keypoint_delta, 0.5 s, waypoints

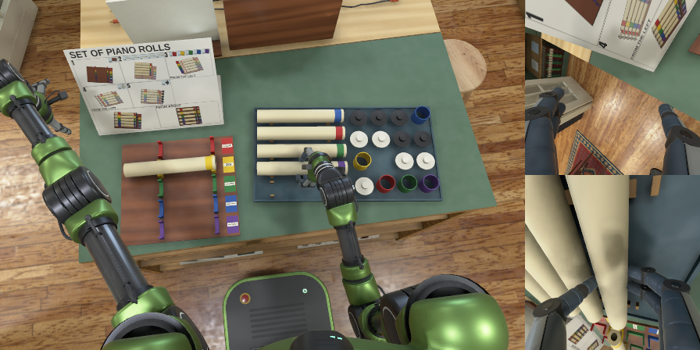R 121 1156 382, -30 91 27, 0 28 -96, 37, tips 0 -28 145, 12 27 146, -12 26 146. L -606 998 516, -14 87 47, 36 49 -79, 126, tips 0 75 145, 12 -74 147, -12 -74 147. Base. Camera 1194, 0 95 30, 100 0 0

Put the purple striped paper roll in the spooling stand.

R492435499500506483501496511t500516495i500488497m500489497 L500500500500500500500500500 B500500500
